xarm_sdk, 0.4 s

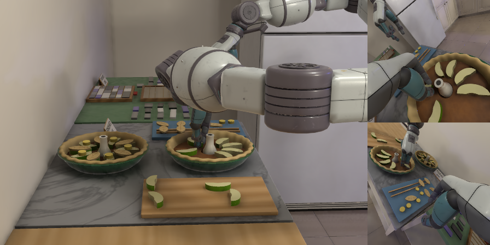R 595 -528 144, 0 0 -100, 87 49 0, 27, tips 21 25 153, 22 91 155, 9 55 93. L 698 -216 46, 0 0 -100, 45 89 0, 1, tips 21 -42 153, 24 -73 156, 9 -55 84. Camera 825 1078 513, -6 -95 -30, -100 6 0
right.set_servo_cartesian([594.6, -528.4, 144.2, -179.8, -0.1, 119.4])
right.set_gripper_position(193)
right.move_thumb(21.3, 25.4, 153.2)
right.move_index(21.7, 91.1, 154.8)
right.move_middle(8.8, 54.6, 92.6)
left.set_servo_cartesian([698.2, -215.8, 45.6, 179.8, -0.2, 153.3])
left.set_gripper_position(9)
left.move_thumb(21.2, -42.1, 153.4)
left.move_index(24.1, -72.6, 155.6)
left.move_middle(8.6, -54.8, 84.5)

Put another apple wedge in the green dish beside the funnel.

right.set_servo_cartesian([594.8, -528.5, 143.9, -179.8, -0.2, 119.4])
right.set_gripper_position(192)
right.move_thumb(21.4, 25.5, 153.2)
right.move_index(21.6, 90.9, 154.8)
right.move_middle(8.8, 54.6, 92.7)
left.set_servo_cartesian([698.3, -215.8, 45.7, 179.8, -0.3, 153.3])
left.set_gripper_position(66)
left.move_thumb(21.0, -35.7, 153.7)
left.move_index(23.1, -79.9, 155.7)
left.move_middle(8.6, -54.8, 84.0)
